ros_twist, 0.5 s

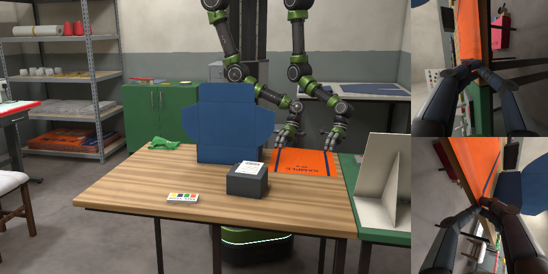R 434 -8 804, 62 -69 -37, 24 -28 93, 0, tips 0 -4 146, 12 7 148, -12 6 148. L 531 190 805, 62 -69 -37, -25 28 -93, 0, tips 0 5 147, 12 -5 148, -12 -6 148. Base. Camera 1889 -639 1344, -94 18 -30, 20 98 -2

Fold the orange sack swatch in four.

right_twist: {linear: {x: 0.055, y: -0.030, z: 0.176}, angular: {x: -0.16, y: -0.15, z: 0.00}}
right_gripper: {position: 0.000}
right_thumb: {thumb_x: 0.000, thumb_y: 0.005, thumb_z: -0.004}
right_index: {index_x: 0.000, index_y: -0.004, index_z: -0.004}
right_middle: {middle_x: 0.000, middle_y: -0.004, middle_z: -0.002}
left_twist: {linear: {x: 0.056, y: -0.025, z: 0.175}, angular: {x: -0.16, y: -0.15, z: 0.00}}
left_gripper: {position: 0.000}
left_thumb: {thumb_x: 0.000, thumb_y: -0.004, thumb_z: -0.002}
left_index: {index_x: 0.000, index_y: 0.004, index_z: -0.002}
left_middle: {middle_x: 0.000, middle_y: 0.003, middle_z: -0.002}
cmd_vel: {linear: {x: 0.000, y: 0.000}, angular: {z: 0.000}}
